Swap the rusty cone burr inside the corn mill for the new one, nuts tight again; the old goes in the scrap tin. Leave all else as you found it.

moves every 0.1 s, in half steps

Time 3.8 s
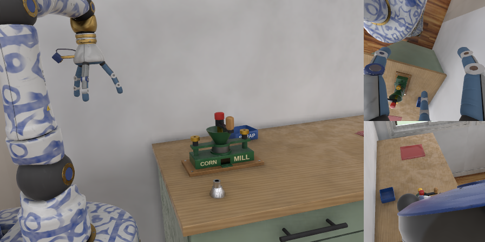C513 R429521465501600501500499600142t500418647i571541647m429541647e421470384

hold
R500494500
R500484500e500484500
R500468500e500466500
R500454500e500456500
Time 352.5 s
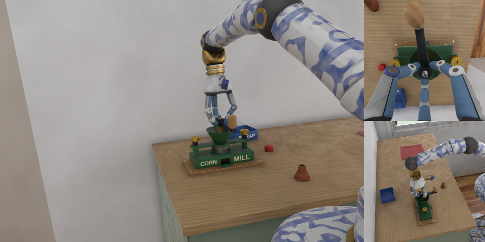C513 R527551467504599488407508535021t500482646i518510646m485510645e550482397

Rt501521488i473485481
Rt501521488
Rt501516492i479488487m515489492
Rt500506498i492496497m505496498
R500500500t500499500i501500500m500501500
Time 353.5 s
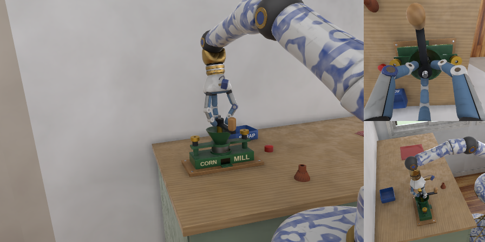C513 R527551466504599488407508536032t500476647i522512647m480512646e550482397

R502452501500498500500i505504500m493504500
R505440503500492500500i502502500
R515446507499488502500
R536468517503484504500
R562496529505478504500
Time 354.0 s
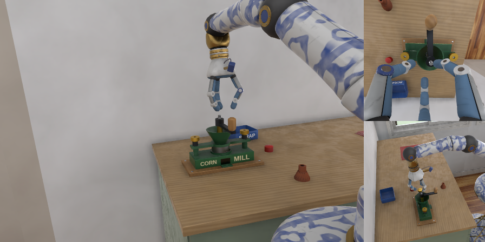C513 R532539469503599490404506526044t500470647i526515647m474515646e553481398

R583524541505476504500
R594546548507474503500
R597560547507474503500e539510516
R595566547509474504500
R592574545509474504500
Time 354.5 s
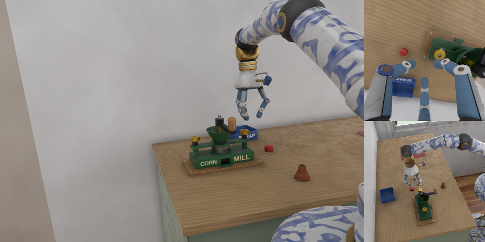C513 R556553481501600496400502503044t500470647i526515647m474515646e564484403

R586578542507472503500
R577582538508474502500
R564582532506476501500
R544566520504476500500
R522548510504478500500
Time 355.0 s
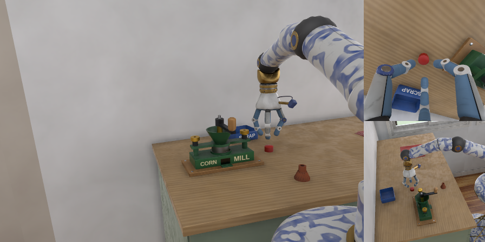C513 R573573489500600500402500479044t500470647i526515647m474515646e574494409

R507524503
R502508501502496501500
hold
hold
R496514498
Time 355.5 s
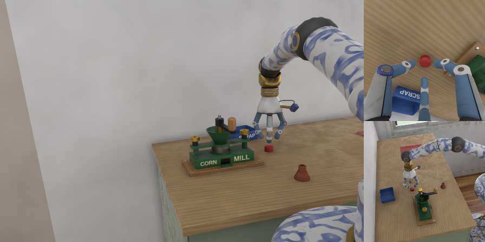C513 R573575489500600501403500475044t500470647i526515647m474515646e574495409

R496530498
R496538498
R498538499
R500530500
R500520500
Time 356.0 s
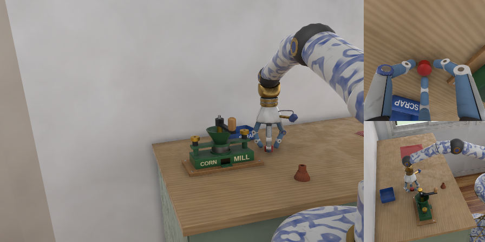C513 R573584489500600501403500475044t500470647i526515647m474515646e574498411

R500510500
hold
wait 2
Rt500505500i496497500m503498501
hold
Rt500505500i496497500m503497500
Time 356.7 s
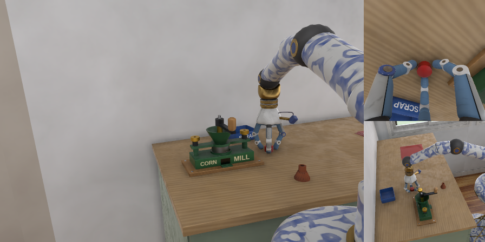C513 R573585489500600501403500475038t500474647i523513647m476514647e574498411

R500500500500502500500t500505500i496497500m505497500
Rt500505500i496498500m505497500
Rt500505500i495498500
Rt500501500i499500500m505497500
Rt500501499i499499499m501499499
Rt500506497i493495496m507496496
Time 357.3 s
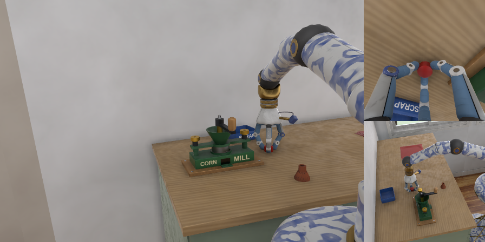C513 R573585489500600501403500476028t500478647i520512647m481511647e574498411

Rt500512495i486492493m512493493
R501496498t500514494i482490491m516491491
R500484500500494500500m515491492
R498468499500484500500
R487448494500472500500
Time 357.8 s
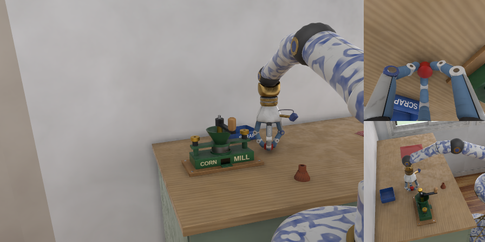C513 R573582489500600501404500471024t500481646i518511646m482510646e574497410

R475428486500462500500i484489492m516492493
R457416478501454498500
R443412471500452500500
R433412464498450499500
R426416464498448499500
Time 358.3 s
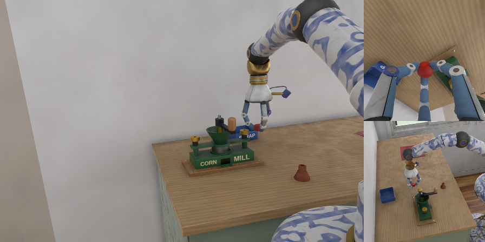C513 R561561483500600501423501436024t500480646i519511646m483510646e571483403

R423422462500448500500
R419426460500448500500
R418430458498448499500
R416434457498450499500
R418444458500452500500
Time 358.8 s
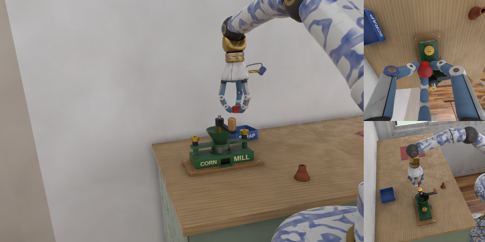C513 R539541473501600501461501408024t500480646i519511646m483510646e564474395

R424458460499454502500
R443482471497454501500
R464502483498458499500
R484508492500474500500
hold
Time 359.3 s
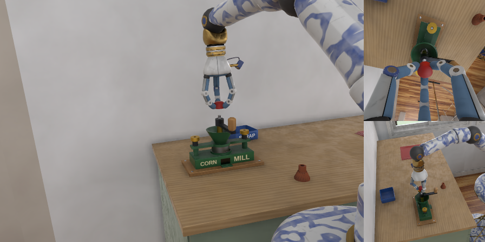C513 R526537466501600501497501400024t500480646i519511646m483510646e560471392

hold
hold
R500500500
hold
R500508500
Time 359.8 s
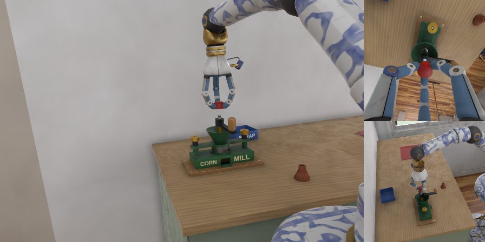C513 R526537466501600501498501400024t500480646i519511646m483510646e560471392

R500522500
R500528500
R502522501
R500516500
R500514500
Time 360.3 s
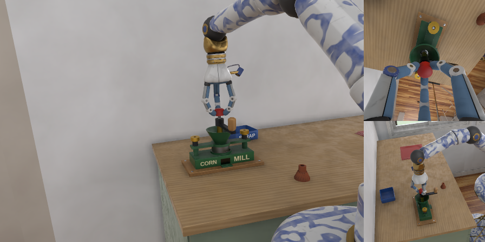C513 R526543466501600501498501400024t500480646i519511646m483510646e561472393

R500510500
hold
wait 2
R500502500
R500504500500508500500
R500504500500546500500e486500496
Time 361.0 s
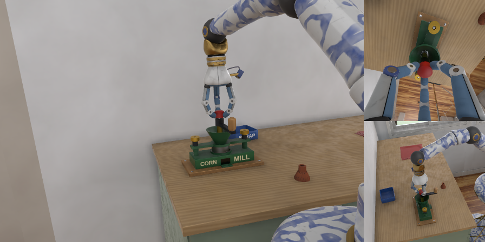C513 R526544466501600501495501400024t500480646i519510646m483510646e561472393

R502502501500590500500
R502502501500612500500
R503502499500618500500
R503502499500618500500
R501502498500618500500
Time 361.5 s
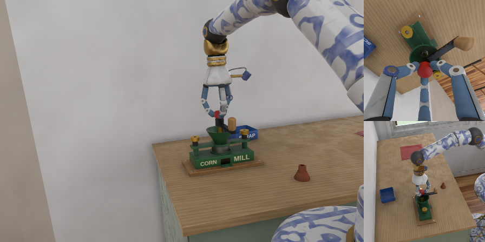C513 R526544466501600501417501445024t500480646i519510646m483510646e556472391

R501502498500618500500
R502502496500618500500t501513494i482490491m514492492
R502502496500618500500
R502504496499616502500
R499504497499616502500
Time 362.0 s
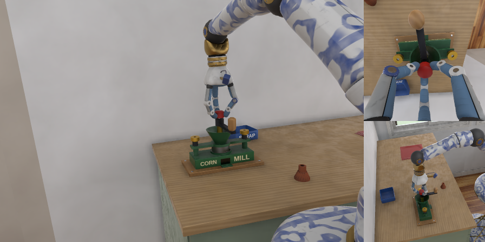C513 R527545466500600501411500546024t500481646i518511646m483510646e552471389

R499502497498618499500
R499502497498618499500e473504492
R499504497500616500500
R499504497500616500500
R499502497500618500500
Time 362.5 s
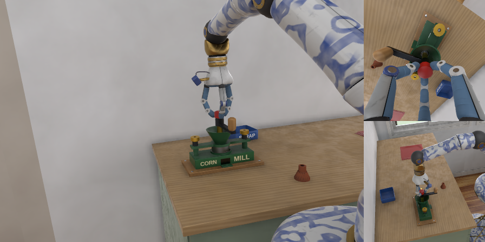C513 R527545466500600501497499600024t500481646i518511646m483510646e546472387

R496502498500618500500
R496504498500618500500
R498504499498616499500
R498504499498616499500
R497504501500616500500
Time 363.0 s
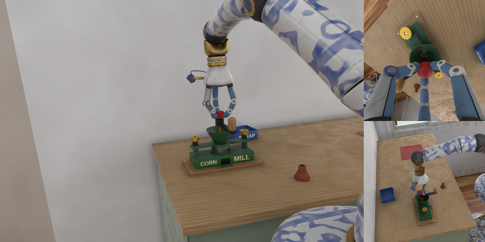C513 R526545466501600501586499551024t500481646i519511646m483510646e541474386

R497504501500618500500
R497504501500618500500e473516496
R497504501500616500500
R499504502500616500500
R499504502498616499500
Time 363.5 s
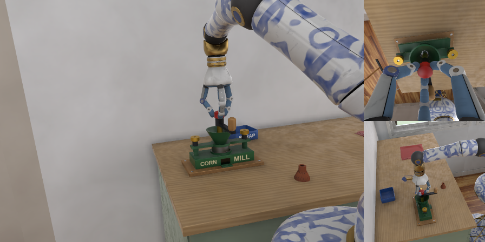C513 R526545466500600501586500449024t500481646i519511646m483510646e536477385

R499504502498618499500
R499504502500610500500
R500504500500570500500
R500504500500526500500
hold
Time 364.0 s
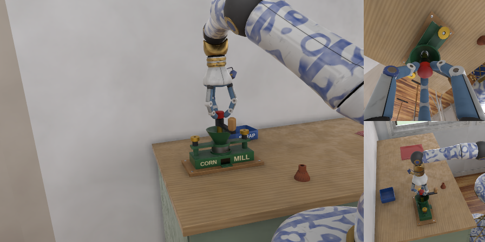C513 R526545466501600501529501404024t500481646i519511646m483510646e532479385

hold
Rt500506498i491495496m507496497
Rt500501500i499500500m501500500
R500504500500496500500t500499500i501500500m499500500
R500504500500486500500t500499500i501501500m499501500
R500504500500446500500t500498500i501501500m498501500
R501500498500404500500t500497500i502501500m498502500
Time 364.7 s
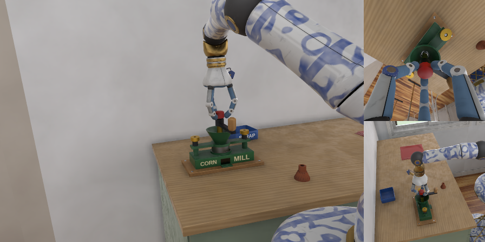C513 R526545466501600501545501411029t500479646i521513647m480511646e533479385

R501498498500384500500i503501500m498502500
R501498498500380500500i502500499
R500498500500378500500t500498500e516490503
R501498498500378500500t500498500m499500500
R501500498500378500500m499500500
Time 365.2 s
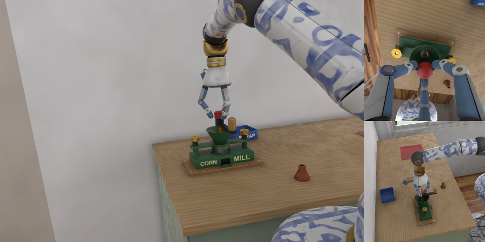C513 R526545466501600501600499498035t500475647i523513646m478513646e538475385

R503500499500378500500t500499500
R502498501500378500500
R500498500500378500500i500500501m499500500
R500498500500378500500
R502498501498378499500
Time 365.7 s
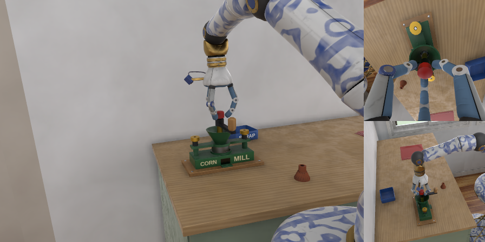C513 R526545466501600501545498589037t500474647i523513647m477513646e544473386

R502498501498380499500
R500500500499378502500e515496505
R500500500499378502500
R500498500500380500500
R500498500500378500500
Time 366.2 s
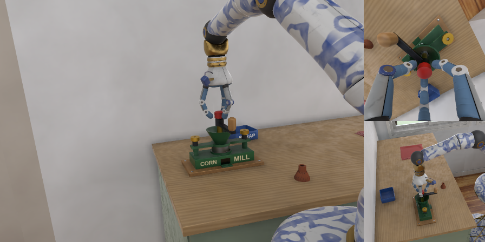C513 R526545466501600501441500581037t500474647i523513647m477513646e549472388

R500498500500378500500
R500500500500378500500
R500500500500378500500
R500500500500380500500
R500498500500380500500
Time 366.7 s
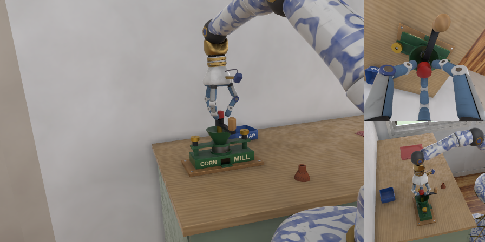C513 R526545466501600501402501482037t500474647i523513647m477513646e554471390

R500498500500378500500
R500500500500378500500
R500500500500378500500
R501498498500386500500
R501498498500428500500
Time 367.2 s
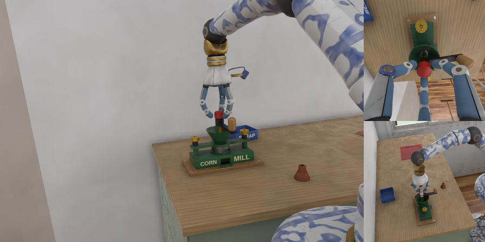C513 R526544466501600501470501404037t500474647i523513647m477513646e559472392

hold
R500500500500496500500
R500500500
hold
Rt500503500i497498500m502499500
R500500500500502500500t500505500i495497500m504498500
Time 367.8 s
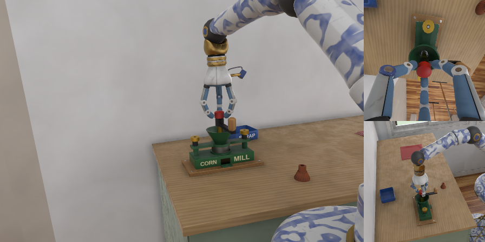C513 R526545466501600501482501402034t500475647i522512647m478512646e560472392

R500498500t500505500i495497500
R500498500500504500500t500505500i495497500m504498500
Rt500500499i499499499m504498500
R500500500500504500500t500499499m501499500
R500500500500510500500t500506497i492496496m505497497
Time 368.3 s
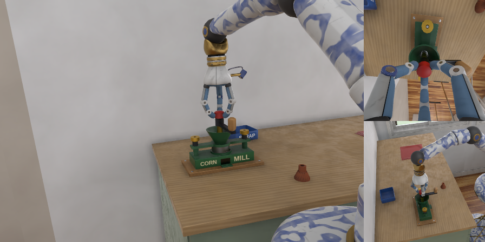C513 R526544466501600501478501402029t500477646i520511647m481511647e560472392

R500500500500548500500t500512496i486492494m511494495
R500500500500590500500e480498491
R500498500500610500500i486493494m511492494
R500498500500614500500t500512496i485492493m512491494
R500500500500616500500t500513495i484491492m514490493
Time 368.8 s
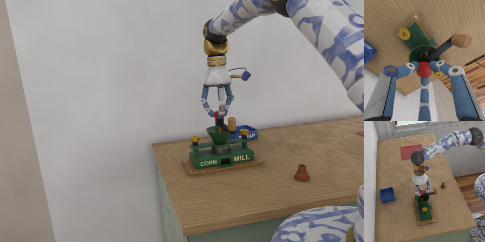C513 R526544466501600501412501452025t500480647i518510647m483511646e556472391

R501500498500614500500t500513494i483490491m514490492
R500500500500614500500t500513494
R500500500500614500500
R500500500500616500500
R501500498500616500500
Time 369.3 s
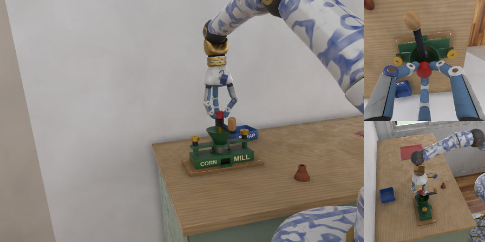C513 R526545466501600501414500552025t500480646i517510646m483511646e551472389

R501500498500614500500
R500500500500614500500
R500500500500614500500m515489491
R501500498500614500500
R501500498500614500500e475506493
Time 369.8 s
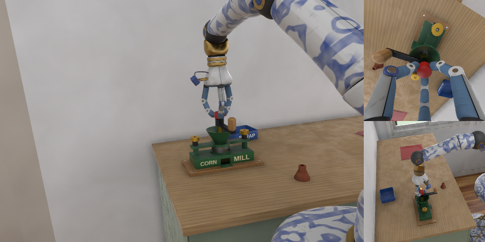C513 R526545466501600501501499600024t500480646i517511646m483511646e547472388

R501500498500616500500
R499500497500614500500
R499500497500614500500
R498500499500614500500i484489491m514488491
R498500499500614500500
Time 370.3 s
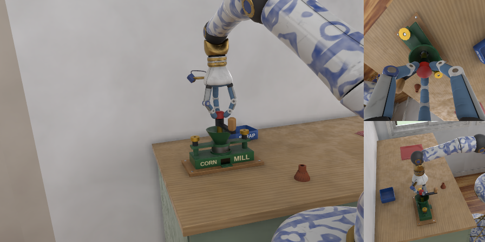C513 R526545466500600501587499549024t500480646i517510646m483511646e541474386

R498500499500616500500
R501500498498616499500
R498500499498614499500
R498500499500614500500
R498500499500614500500
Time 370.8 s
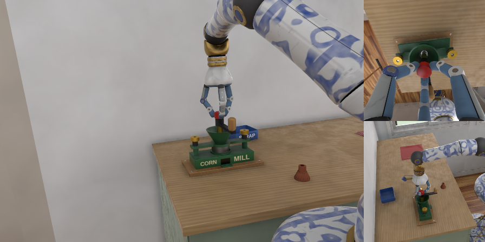C513 R526545466500600501586500449025t500480646i518510646m483511646e537476385

R498502499500608500500e476514495
R498500499500568500500
R498500499500526500500
Rm513488492
hold
Rt500510496i488492494m510491494
